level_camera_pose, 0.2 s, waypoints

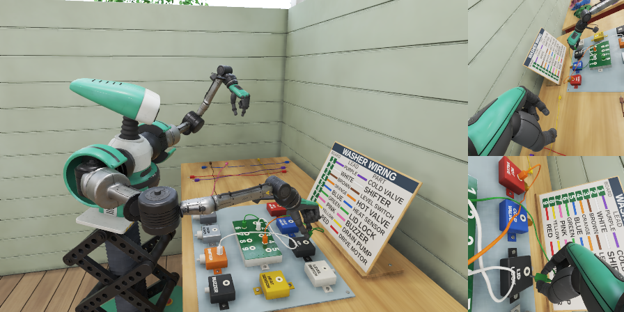R 242 511 751, 35 90 -24, 57 0 82, 3, tips 16 33 124, 16 57 126, 7 45 63, -11 43 56, -22 41 51. L 25 215 1301, 0 100 0, -76 0 65, 15, tips 15 -26 124, 16 -68 126, 6 -44 74, -10 -40 66, -21 -39 60. Base. Camera 594, 0 32 95, 100 0 0
R560628438535590476557500582003t500500500i500500500m500500500r500500500l500500500 L506554575500600500424500565015t500500500i500500500m500500500r500500500l500500500 B500500500

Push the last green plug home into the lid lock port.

R560628438535590476557500582000t501508498i501492497l501500500
